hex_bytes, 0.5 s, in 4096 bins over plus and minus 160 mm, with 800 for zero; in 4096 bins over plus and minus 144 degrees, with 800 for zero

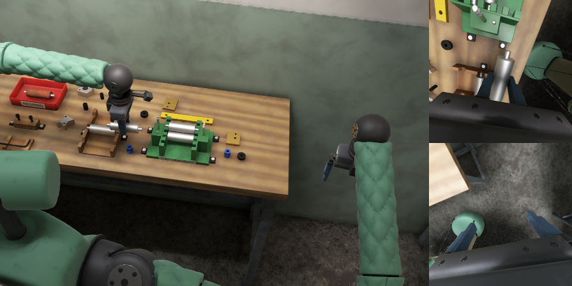R 430 993 732, 0 100 0, 97 0 -25, 110. L -233 1100 1003, 0 100 0, -12 0 -99, 31. Base. Camera 1228, 4 76 65, 100 -6 0

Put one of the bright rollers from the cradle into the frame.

7F87FB7F8800800800000DB37C47C2800800800FFF800800800
